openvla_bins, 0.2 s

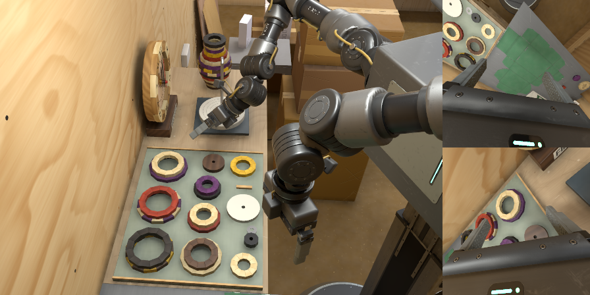R -60 -57 1407, -71 52 48, 38 -30 88, 110. L 117 157 831, 0 71 70, 37 65 -66, 110. Base. Camera 1091, 0 -71 -70

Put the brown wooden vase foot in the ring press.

132 139 129 156 115 115 255 128 128 128 128 128 128 255 128 128 128
